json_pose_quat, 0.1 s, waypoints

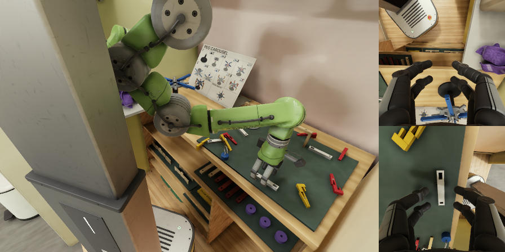R 148 -462 42, 0 0 -100, -88 48 0, 49, tips 18 -32 147, 18 32 147, -18 32 146, -18 -32 147. L 365 140 156, 10 -6 -99, 56 83 0, 38, tips 18 27 147, 18 -27 147, -18 -27 147, -18 27 147. Base. Camera -326 -342 558, 76 25 -60, 31 -95 0
{"right": {"position": [0.148, -0.462, 0.042], "rotation": [0.002, 0.509, -0.861, -0.001], "gripper": 0.049, "thumb": [0.018, -0.032, 0.147], "index": [0.018, 0.032, 0.147], "middle": [-0.018, 0.032, 0.146], "ring": [-0.018, -0.032, 0.147]}, "left": {"position": [0.365, 0.140, 0.156], "rotation": [0.055, 0.290, 0.955, -0.015], "gripper": 0.038, "thumb": [0.018, 0.027, 0.147], "index": [0.018, -0.027, 0.147], "middle": [-0.018, -0.027, 0.147], "ring": [-0.018, 0.027, 0.147]}, "base": [0.000, 0.000, 0.000]}

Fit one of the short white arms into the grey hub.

{"right": {"position": [0.150, -0.463, 0.029], "rotation": [0.000, 0.507, -0.862, -0.002], "gripper": 0.027, "thumb": [0.018, -0.021, 0.147], "index": [0.018, 0.020, 0.147], "middle": [-0.018, 0.020, 0.146], "ring": [-0.018, -0.020, 0.147]}}
